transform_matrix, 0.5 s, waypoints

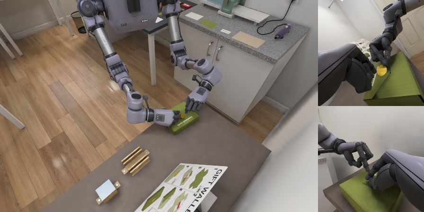R 599 51 60, -21 79 -58, 75 51 42, 0, tips 9 44 121, 20 45 124, 5 44 68, -12 41 60, -27 38 54. L 617 94 72, 29 -45 -85, -45 71 -53, 0, tips 21 -44 80, 20 -47 124, 5 -44 75, -11 -40 66, -27 -37 60. Base. Camera 1057 -207 765, -59 20 -78, 35 94 -2
right matrix: -0.626 0.751 -0.213 0.599 0.345 0.511 0.788 0.051 0.700 0.419 -0.578 0.060; gripper: 0.000; thumb: 0.009 0.044 0.121; index: 0.020 0.045 0.124; middle: 0.005 0.044 0.068; ring: -0.012 0.041 0.060; little: -0.027 0.038 0.054
left matrix: -0.843 -0.454 0.290 0.617 -0.538 0.714 -0.448 0.094 -0.003 -0.534 -0.846 0.072; gripper: 0.000; thumb: 0.021 -0.044 0.080; index: 0.020 -0.047 0.124; middle: 0.005 -0.044 0.075; ring: -0.011 -0.040 0.066; little: -0.027 -0.037 0.060
base: 0.000 0.000 0.000

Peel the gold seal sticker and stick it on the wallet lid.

right matrix: -0.626 0.751 -0.213 0.599 0.345 0.511 0.787 0.051 0.700 0.419 -0.579 0.060; thumb: 0.009 0.043 0.121; index: 0.020 0.047 0.125; middle: 0.005 0.044 0.067; little: -0.028 0.038 0.054
left matrix: -0.843 -0.454 0.290 0.616 -0.539 0.714 -0.448 0.078 -0.004 -0.533 -0.846 0.052; thumb: 0.021 -0.044 0.081; index: 0.020 -0.047 0.125; middle: 0.005 -0.043 0.075
base: 0.000 0.000 0.001
